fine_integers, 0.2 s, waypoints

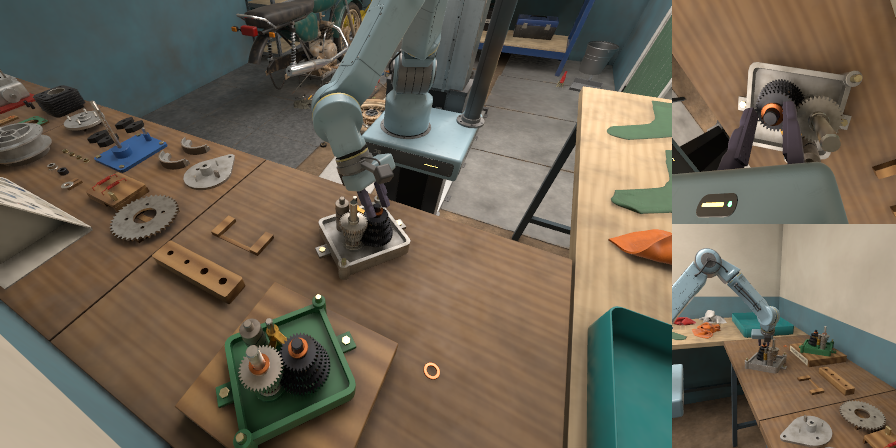R 586 109 110, 16 47 -87, 95 -32 0, 31. Base. Camera 1006 273 538, -60 -35 -72, -48 88 -3
58624,10903,11003,-22505,-16184,-5981,3072,0,0,0

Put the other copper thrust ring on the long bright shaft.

59063,11355,13603,-22586,-16094,-6003,3072,-10,-1,0
